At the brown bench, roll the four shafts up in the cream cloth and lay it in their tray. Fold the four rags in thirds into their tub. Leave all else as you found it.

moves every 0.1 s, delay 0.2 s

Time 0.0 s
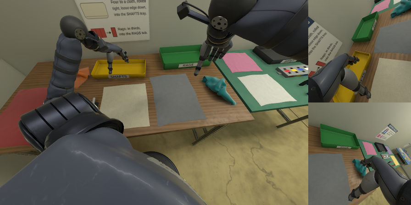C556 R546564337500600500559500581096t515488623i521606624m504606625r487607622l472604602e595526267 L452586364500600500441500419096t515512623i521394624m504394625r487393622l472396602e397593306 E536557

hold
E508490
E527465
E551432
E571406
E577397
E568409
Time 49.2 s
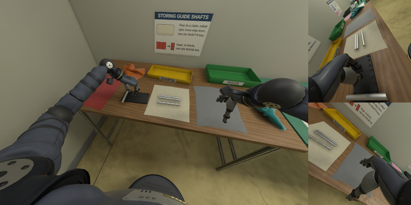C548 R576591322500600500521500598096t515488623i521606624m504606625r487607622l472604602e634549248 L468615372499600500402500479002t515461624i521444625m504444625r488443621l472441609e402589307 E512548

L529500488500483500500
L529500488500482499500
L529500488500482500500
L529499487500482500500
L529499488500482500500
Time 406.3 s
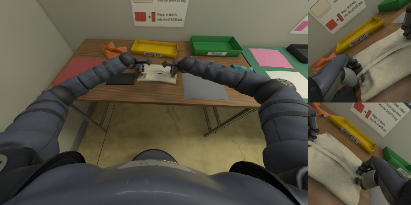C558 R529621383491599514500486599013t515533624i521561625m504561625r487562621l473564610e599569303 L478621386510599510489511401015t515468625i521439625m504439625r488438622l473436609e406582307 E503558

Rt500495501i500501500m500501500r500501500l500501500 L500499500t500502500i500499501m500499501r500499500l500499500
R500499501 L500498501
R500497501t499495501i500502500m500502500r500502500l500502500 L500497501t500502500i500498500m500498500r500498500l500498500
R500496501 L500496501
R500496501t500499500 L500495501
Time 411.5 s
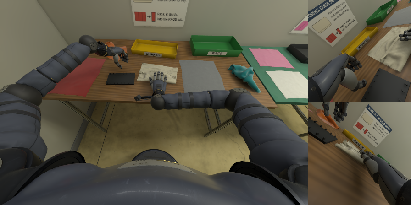C558 R501632356502589546505454588030t556604574i526643597m505654602r482645597l461619590e579586305 L449607390515598509450515415040t515480624i521426625m504426625r487425622l472423609e388571298 E503558

hold
hold
R500502500
R500503500
R500504500
R501503500e499498501
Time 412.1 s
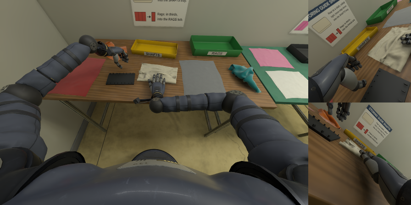C558 R501634356502589546504453588030t556604574i526643597m505654602r482645597l461619590e578587305 L449607390515598509450515415040t515480624i521426625m504426625r487425622l472423609e388571298 E503558

R500504500
R500503500
hold
hold
hold
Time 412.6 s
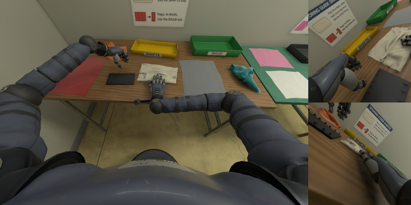C558 R501635356502589546505453588030t556604574i526643597m505654602r482645597l461619590e578587305 L449607390515598509450515415040t515480624i521426625m504426625r487425622l472423609e388571298 E503558

R501500500500500498500
R501500499499500497500
R501500499499500497500
R501500499499500497500
hold
hold
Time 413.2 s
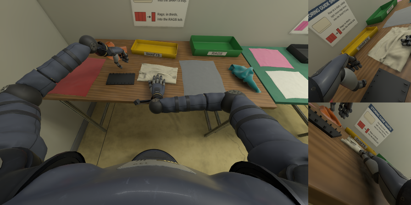C558 R501636356506589545502454589030t556604574i527644596m505654602r482645597l461619590e577587306 L449607390515598509450515415040t515480624i521426625m504426625r487425622l472423609e388571298 E503558

hold
R500500503
R501500506
R501500507
R501500507
R500500507l499501498
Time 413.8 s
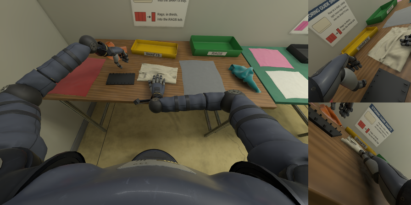C558 R502636357507589545502454589030t556604574i526644596m505654602r482645597l461619590e577587306 L449607390515598509450515415040t515480624i521426625m504426625r487425622l472423609e388571298 E503558

R500500507l499504494
R500501507l499504493
R501501507l499504493
R501500507l499502497
R501500507l500499500
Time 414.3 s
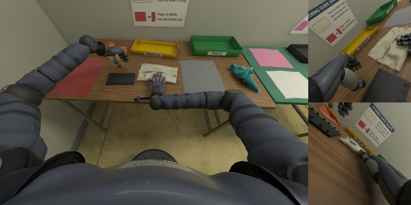C558 R502636361507589545502454589030t556604574i526644596m505654602r482645597l460622587e577586306 L449607390515598509450515415040t515480624i521426625m504426625r487425622l472423609e388571298 E503558

R501500507e498495503
R501500507l500499500
R500500507l499503496
R500500507
Rl499504494
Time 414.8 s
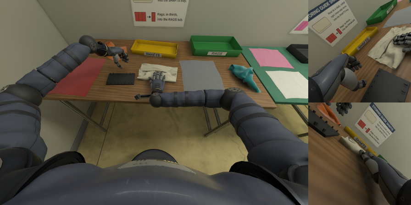C558 R502636365507589546502454589030t556604574i526644597m505654602r482645597l461620589e576585307 L449607390515598509450515415040t515480624i521426625m504426625r487425622l472423609e388571298 E503558

Rl500503496
Rt500500501l500502497
Rl500499500
hold
Rl499502497
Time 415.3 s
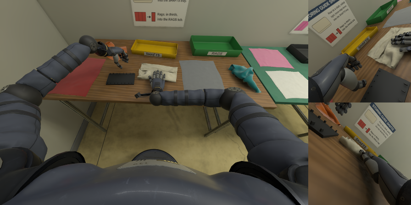C558 R502636366507589545502454589030t556604574i526644597m505654602r482645597l461621588e576585307 L449607390515598509450515415040t515480624i521426625m504426625r487425622l472423609e388571298 E503558

Rl499504495
Rl499504494
Rl500503496
hold
R500501498l500499500
